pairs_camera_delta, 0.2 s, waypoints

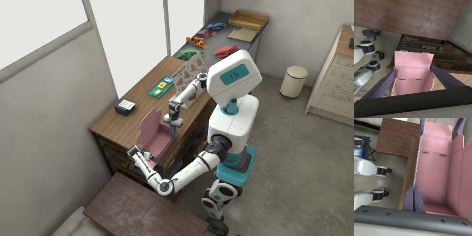R -34 135 1699, -7 82 57, -88 -32 35, 3. L -204 273 1591, 14 32 94, -97 -14 19, 127. Base. Camera 2232, -4 -68 -73

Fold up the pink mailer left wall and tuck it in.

R: position x=+0 y=+1 z=+1 rotation rx=+0.2 ry=-0.1 rz=+0.1 grip=-2 | L: position x=-8 y=-22 z=+21 rotation rx=+0.9 ry=+5.8 rz=+6.8 grip=-17 | base forward=+0 left=+0 turn_left=+0.0
